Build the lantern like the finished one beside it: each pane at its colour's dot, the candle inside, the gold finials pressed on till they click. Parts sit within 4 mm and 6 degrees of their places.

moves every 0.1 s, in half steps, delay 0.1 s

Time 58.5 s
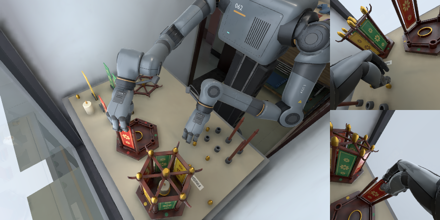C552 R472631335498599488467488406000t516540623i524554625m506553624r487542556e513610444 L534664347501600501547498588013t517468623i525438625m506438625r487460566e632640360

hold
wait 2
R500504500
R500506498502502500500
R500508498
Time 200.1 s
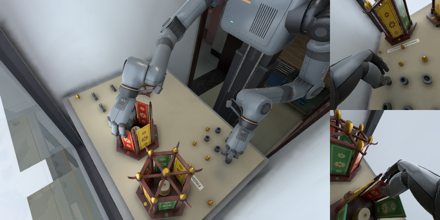C552 R472638336497600492455491411015t517531624i525563625m506562625r487540566e515602445 L571664330500600502547499588014t516468623i525438624m506438625r487460566e662630391

R500438500
R500426500
R500418500
R500420500
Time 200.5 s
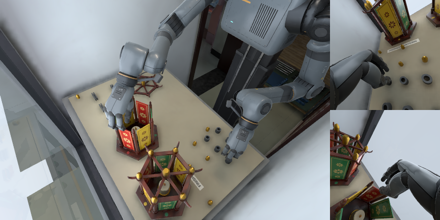C552 R472623335497600491455491411015t517531624i525563625m506562625r487540566e512598444 L571664330500600502547499588014t516468623i525438624m506438625r487460566e662630391

R500418500
R500418500
R498418500
R500418500
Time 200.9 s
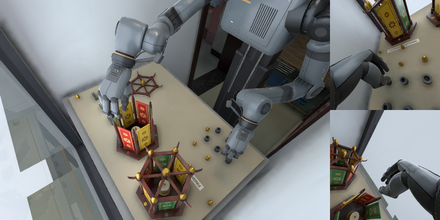C552 R472606335496600492455491411015t517531624i525563625m506562625r487540566e510592442 L571664330500600502547499588014t516468623i525438624m506438625r487460566e662630391

R500420500e486454488
R500422500t500498500i500501500m500502500
R500436500t500493500i501507500m500507500
R500456500t500490500i501510500m500510500
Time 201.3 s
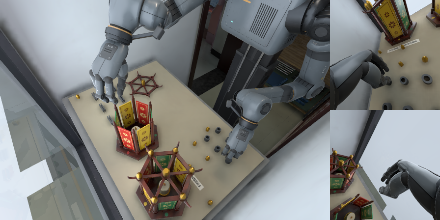C552 R472588335497600492455491411017t516530624i525563625m506564625r487540566e507582439 L571664330500600502547499588014t516468623i525438624m506438625r487460566e662630391

R500476500
hold
hold
hold
hold
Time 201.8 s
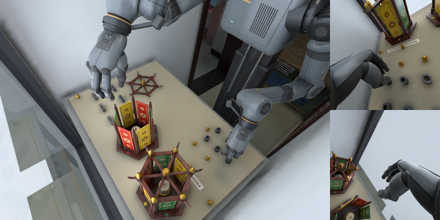C552 R472584335497600492455491411035t516521624i526573625m506573625r487540566e507579438 L571664330500600502547499588014t516468623i525438624m506438625r487460566e662630391

R501504504
R502514510502496498500
R501528520503492493500e500524512
R499542535503488491500e503542520
R499554547503486491500e505554530
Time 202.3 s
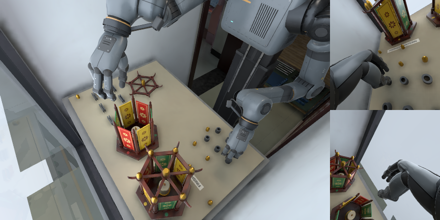C552 R472587338499600493457493410036t516521624i526573625m506573625r487540566e506581439 L571664330500600502547499588014t516468623i525438624m506438625r487460566e662630391

R499562559503484491500e506560538
R499570573502480489500e511568547
R498574587502478489500e519574554
R496578600501480492500e526578561
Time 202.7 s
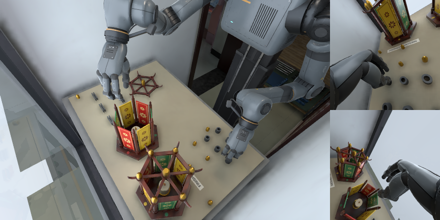C552 R472600350506600495469497405036t516521624i526573625m506573625r487540566e508595448 L571664330500600502547499588014t516468623i525438624m506438625r487460566e662630391

R496580612499480492500e533578570
R496578626499480494500e540574575
R497576636498482498500e547570580
R502572641498484502500e553564581
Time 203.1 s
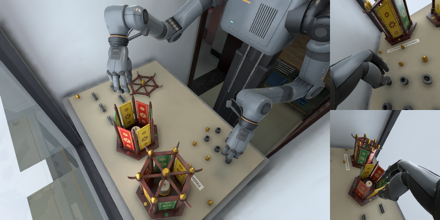C552 R471617374512599495483497401036t516521624i526573625m506573625r487540566e515612463 L571664330500600502547499588014t516468623i525438624m506438625r487460566e662630391

R507566645501486504500e559554580
R510558642503486506500e561544577
R516550637503488508500e560534571
R518542627505488507500e557526566
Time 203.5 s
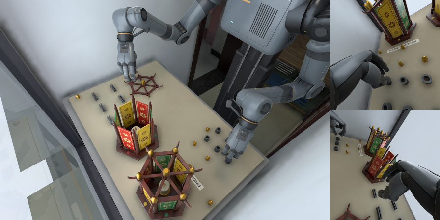C552 R472632406509599495494496400036t516521624i526573625m506573625r487540566e528625481 L571664330500600502547499588014t516468623i525438624m506438625r487460566e662630391

R520532612507490507500e552518559
R519524594507492507500e544512550
R518518576505494505500e537508539
R515512554505494503500e527504528
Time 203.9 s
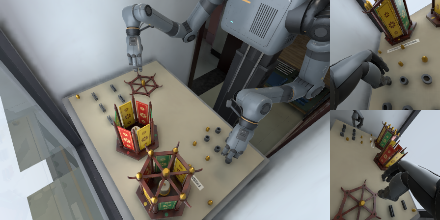C552 R476639431503600499502499400036t516521624i526573625m506573625r487540566e540629494 L571664330500600502547499588014t516468623i525438624m506438625r487460566e662630391

R509506531
R502502512
hold
hold
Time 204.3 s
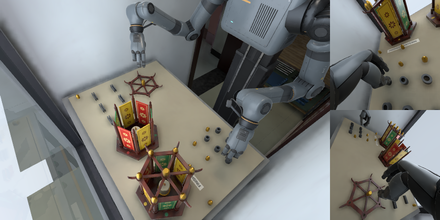C552 R478641439502600500504500400036t516521624i526573625m506573625r487540566e544630498 L571664330500600502547499588014t516468623i525438624m506438625r487460566e662630391

R500500500
R500500500500500502500
R500512500
R500528500
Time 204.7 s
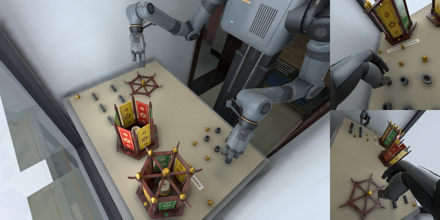C552 R478641439501600501504501400036t516521624i526573625m506573625r487540566e544630498 L571664330500600502547499588014t516468623i525438624m506438625r487460566e662630391

R500550500
R500568500
R500578500
R500576500
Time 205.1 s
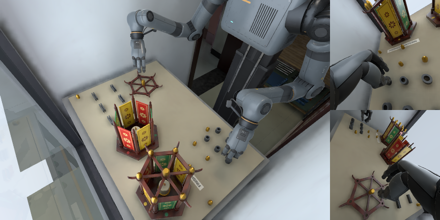C552 R478649439501600501504501400036t516521624i526573625m506573625r487540566e547630499 L571664330500600502547499588014t516468623i525438624m506438625r487460566e662630391

R500562498500500500500
R500542500e511504492
R500524500
hold
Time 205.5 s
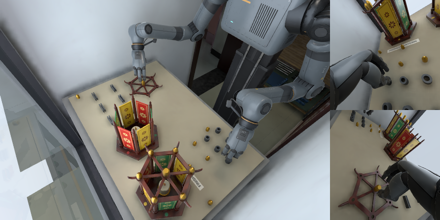C552 R478665439501600501504501400036t516521624i526573625m506573625r487540566e551631499 L571664330500600502547499588014t516468623i525438624m506438625r487460566e662630391

R500502500
hold
hold
R502518500t500503500i500497500m500498500
R502536502t501505499i500496499
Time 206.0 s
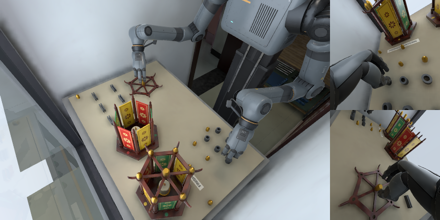C552 R478666439501600501504501400036t516521624i526573625m506573625r487540566e551632499 L571664330500600502547499588014t516468623i525438624m506438625r487460566e662630391

R500540502t501511498i499494499m500496499r500500499
R500536500t500501500i500499500m500498500r500500501
R500522500i500501500r500500501
hold
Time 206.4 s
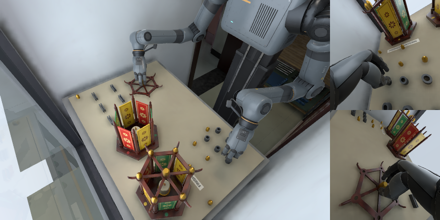C552 R478674439501600501505501400024t517528623i525568625m506569624r487540566e552632499 L571664330500600502547499588014t516468623i525438624m506438625r487460566e662630391

hold
Rt500502500i500497500m500497500
Rt500505500i500496500m500495500
Ri500495500m500495500
Rt500504500i500495500m500495500
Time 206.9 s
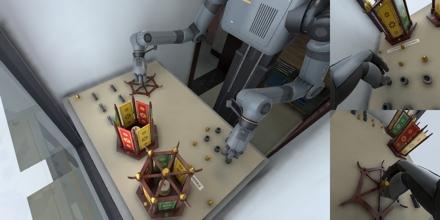C552 R478675439501600501504501400024t517527624i525567625m506567625r487540567e552632499 L571664330500600502547499588014t516468623i525438624m506438625r487460566e662630391

Rt500504500i500495500m500495500
Rt500504500i500495500m500495500
Rt500499500i500495500m500500499
Rt500501500i500499500m500498499
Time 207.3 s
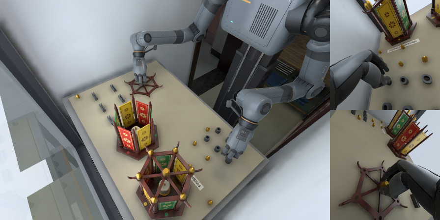C552 R478675439501600501504501400015t517531624i525562625m506562625r487540567e552632499 L571664330500600502547499588014t516468623i525438624m506438625r487460566e662630391

Rt501509498i500497499m500495498r500500498
Rt502516495i500495497m500492497r500500497
Rt501514496i500495498m500493498r500500497
R500498500t501514496i500494498r500500497
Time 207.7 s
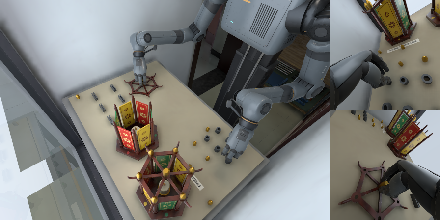C552 R478675439501600501504501400012t517532623i525561624m506561625r487541565e552632499 L571664330500600502547499588014t516468623i525438624m506438625r487460566e662630391

R500492500m500492497r500500497
R500478500i499493498r500500497
R500458500t501514496r500500497
R500432500500502500500r500500497
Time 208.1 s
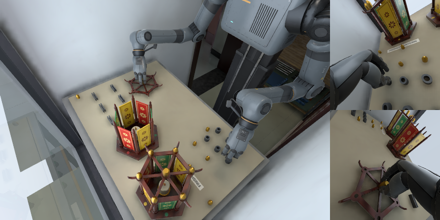C552 R478672439501600501504501400012t517532623i525560624m506561625r487541561e552632499 L571664330500600502547499588014t516468623i525438624m506438625r487460566e662630391

R500410498500506500500t501516495i499492498m500491497
R502398498500506500500t501517494i499492497m500491496r500501498e481498493
R500394500500506500500t501518494i499491497m500490496r500501498e474496490
R500392500500506498500e465490495
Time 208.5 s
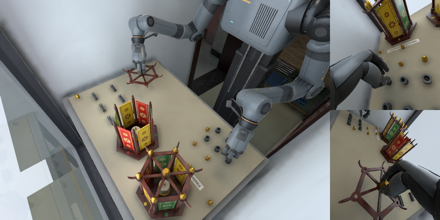C552 R478652439501600501501501400012t517532623i525560624m506561625r487541558e549631499 L571664330500600502547499588014t516468623i525438624m506438625r487460566e662630391

R500390500500506498500r500501499e449478520
R501392492500506500500e436462543
R499398480500506500500e428454544
R499418454500506498500e432462507
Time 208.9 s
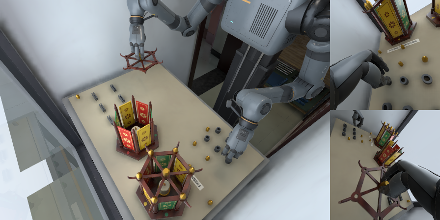C552 R478628437500600501496501400012t517532623i525560624m506561625r487542557e539626503 L571664330500600502547499588014t516468623i525438624m506438625r487460566e662630391

R501440427500508498500
R499466405500508500500
R499486395500506500500
R499496391498506500500
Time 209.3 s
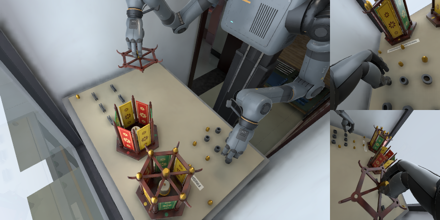C552 R478617421502600502490502400012t517532623i525560624m506561625r486542557e526620499 L571664330500600502547499588014t516468623i525438624m506438625r487460566e662630391

R499500391498506500500
R499500391498506500500
R500500389498506502500
R500502389498506502500
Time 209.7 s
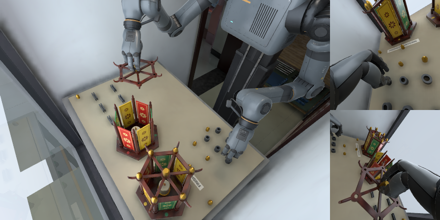C552 R478617397502600502486502401012t517532623i525560624m506561625r486542557e518617485 L571664330500600501547499588014t516468623i525438624m506438625r487460566e662630391

R500500389498506500500
R499498389498506500500e488478415
R499498391498506502500
R501500391498506502500
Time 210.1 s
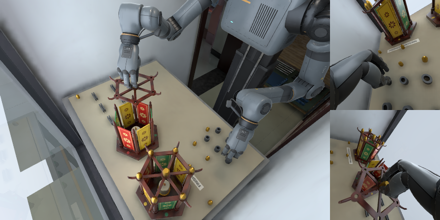C552 R477616373502600501481502402012t517532623i525560624m506561625r486542557e514612467 L571664330500600502547499588014t516468623i525438624m506438625r487460566e662630391

R500506397498506500500
R500514421498504500500
R500518451498504502500
R500514478
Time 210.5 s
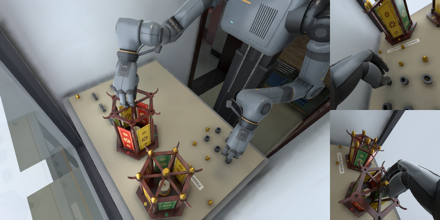C552 R477618353502600502477502403012t517532623i525560624m506561625r486542557e513605452 L571665330500600502547499588014t516468623i525438624m506438625r487460566e662630391

R499508494
R500504500
hold
hold
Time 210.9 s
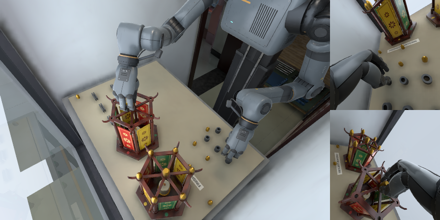C552 R477620352501600501476501403012t517532623i525560624m506561625r486542557e514605450 L571664330500600502547499588014t516468623i525438624m506438625r487460566e662630391

hold
R500502502498498502500
R502502502497494505500
R502504502497492505500
R502506502
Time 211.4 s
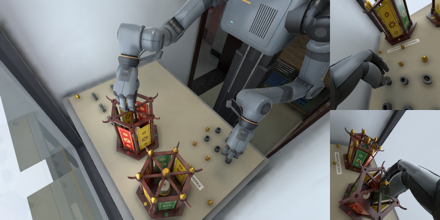C552 R477620352499600500478499402012t517532623i525560624m506561625r486542557e514606451 L571664330500600502547499588014t516468623i525438624m506438625r487460566e662630391

R500508500498498502500
R500508500
R500510500
R500510500
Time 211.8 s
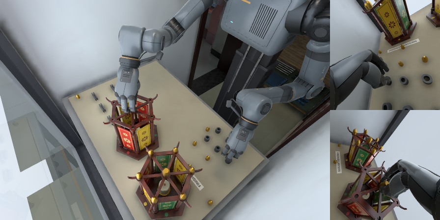C552 R478622352498600498481498402012t517532623i525560624m506561625r486542557e515607452 L571664330500600502547499588014t516468623i525438624m506438625r487460566e662630391

R500510500
R500510500
R500510502
R500508502
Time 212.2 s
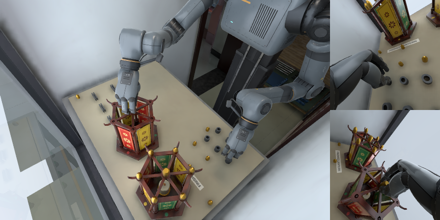C552 R478624352498600498481498402012t517532623i525560624m506561625r486542557e515608452 L571664330500600502547499588014t516468623i525438624m506438625r487460566e662630391

R500508500
R500508500
R500510500
R500510500
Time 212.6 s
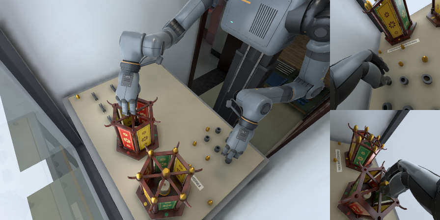C552 R478626352498600498481498402012t517532623i525560624m506561625r486542557e516608453 L571664330500600502547499588014t516468623i525438624m506438625r487460566e662630391

hold
R502502500
hold
R500502500
hold
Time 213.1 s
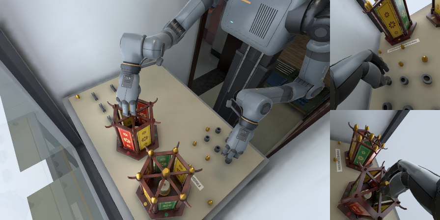C552 R478628352498600498481498402012t517532624i525560625m506561625r486542557e516609453 L571664330500600502547499588014t516468623i525438624m506438625r487460566e662630391

Rt501509498i500496499m500495498
Rt501500500i500499500m500499500
Rt500499500i500501500m500501500
Rt500499500i500502500m500502500
Rt500499500i500503500m500502500
Rt500498500i500503500m500503500
Rt500493500i501507500m500507500r500499504
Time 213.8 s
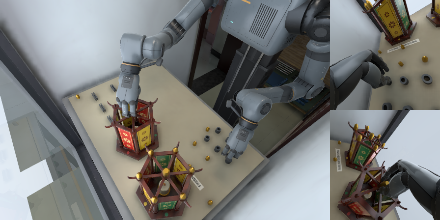C552 R478628352498600498481498402017t517530624i525563625m506563625r486542557e516609453 L571664330500600502547499588014t516468623i525438624m506438625r487460566e662630391

Rt500494500r500499505
Rr500499505
Rt500499500r500499505
Rm500500499r500499505
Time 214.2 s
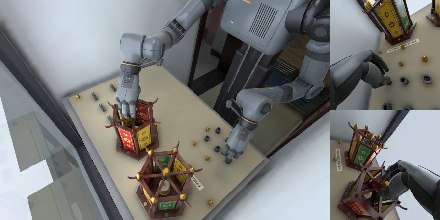C552 R478628352498600498481498402029t517524624i526569625m506570625r487541562e516609453 L571664330500600502547499588014t516468623i525438624m506438625r487460566e662630391

hold
R500490500 L495490497
R500470500r500500501 L489474492
R500456500 L479452485
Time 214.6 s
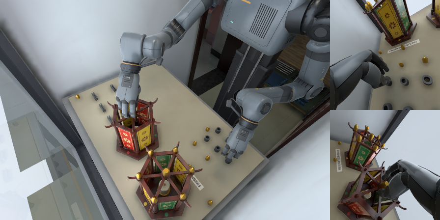C552 R478626352498600498481498402029t517524624i526569625m506570624r487540566e516609453 L570663330500600502547499588014t516468623i525438624m506438625r487460566e661630391

R500452500500502500500 L470430478
R491462507500506500500t500501500m500499500 L464416475
R475476518500512500500 L461410474
R451494534498520500500 L461410472
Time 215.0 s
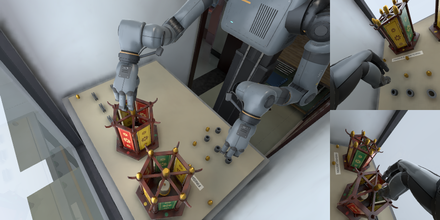C552 R476617353497600498478498403029t517524624i526569625m506569624r487540567e514606452 L563647325500600502547499588014t516468623i525438624m506438625r487460566e652633383

R429508550496528501500 L461412474
R416516560496530501500 L468426479
R411518565498530500500 L477446483
R411518565498532500500 L486468490e476490474
